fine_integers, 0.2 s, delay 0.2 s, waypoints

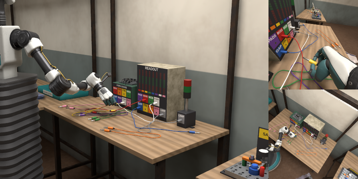R 304 -592 922, 35 -33 -88, -68 -73 0, 2, tips 18 34 106, 18 58 108, 6 45 63, -10 42 56, -22 42 51. Base. Camera -1409 -1432 1435, 90 37 -21, 38 -92 0
30385,-59181,92231,26772,-10610,6889,215,1754,3406,10619,1827,5785,10825,626,4458,6316,-1000,4224,5611,-2191,4220,5083,0,0,0

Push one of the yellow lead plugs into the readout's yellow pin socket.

30514,-59021,92283,26664,-10745,6806,0,1880,4186,10296,1944,5029,10455,626,4467,6319,-954,4105,5728,-2120,4128,5149,-307,-569,8
